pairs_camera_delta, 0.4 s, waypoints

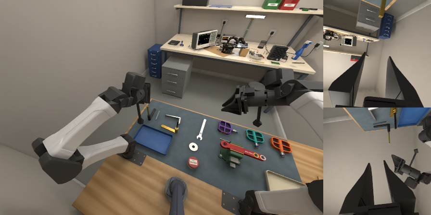R 295 2 521, -75 3 66, -43 74 -52, 26. L -97 -50 615, 13 -30 95, -99 -11 10, 45. Camera 643, 0 -68 -73

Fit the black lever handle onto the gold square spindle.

done
